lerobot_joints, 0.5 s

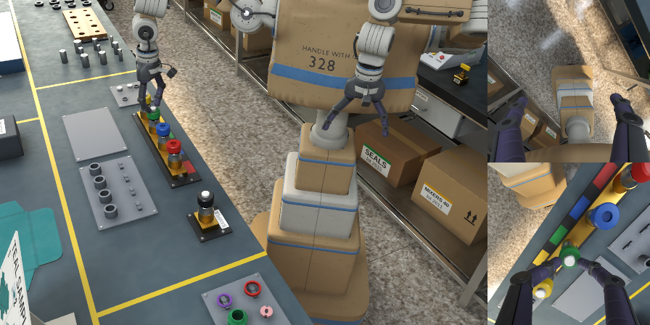R joints 27 128 -46 129 -58 17 130, 157 -540 114, 0 0 -100, 94 -33 0, 24, tips 0 -19 146, 0 21 147. L joints 121 -2 -89 105 -81 29 -71, 282 31 193, 0 0 -100, 0 -100 0, 126, tips 0 75 146, 0 -74 147. Torso joints 501. Base. Camera 1257 -131 828, -77 -9 -63, -15 99 4
{"right_j1.pos": 27.5, "right_j2.pos": 127.6, "right_j3.pos": -46.4, "right_j4.pos": 129.3, "right_j5.pos": -57.9, "right_j6.pos": 16.7, "right_j7.pos": 130.1, "right_grip.pos": 19, "right_thumb_x.pos": 0.0, "right_thumb_y.pos": -19.1, "right_thumb_z.pos": 146.0, "right_index_x.pos": 0.0, "right_index_y.pos": 21.1, "right_index_z.pos": 146.9, "left_j1.pos": 121.3, "left_j2.pos": -1.8, "left_j3.pos": -89.3, "left_j4.pos": 105.1, "left_j5.pos": -81.1, "left_j6.pos": 28.8, "left_j7.pos": -70.6, "left_grip.pos": 100, "left_thumb_x.pos": 0.0, "left_thumb_y.pos": 74.6, "left_thumb_z.pos": 146.0, "left_index_x.pos": 0.0, "left_index_y.pos": -74.1, "left_index_z.pos": 146.5, "t1.pos": 500.7, "forward.pos": 0.0, "left.pos": 0.0, "turn_left.pos": 0.0}

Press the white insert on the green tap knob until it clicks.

{"right_j1.pos": 31.0, "right_j2.pos": 131.2, "right_j3.pos": -49.2, "right_j4.pos": 132.9, "right_j5.pos": -57.4, "right_j6.pos": 17.4, "right_j7.pos": 129.9, "right_grip.pos": 18, "right_thumb_x.pos": 0.0, "right_thumb_y.pos": -19.2, "right_thumb_z.pos": 146.0, "right_index_x.pos": 0.0, "right_index_y.pos": 19.5, "right_index_z.pos": 146.7, "left_j1.pos": 121.3, "left_j2.pos": -1.8, "left_j3.pos": -89.3, "left_j4.pos": 105.1, "left_j5.pos": -81.1, "left_j6.pos": 28.8, "left_j7.pos": -70.6, "left_grip.pos": 100, "left_thumb_x.pos": 0.0, "left_thumb_y.pos": 74.6, "left_thumb_z.pos": 146.0, "left_index_x.pos": 0.0, "left_index_y.pos": -74.1, "left_index_z.pos": 146.5, "t1.pos": 500.7, "forward.pos": -0.1, "left.pos": -0.1, "turn_left.pos": 0.0}
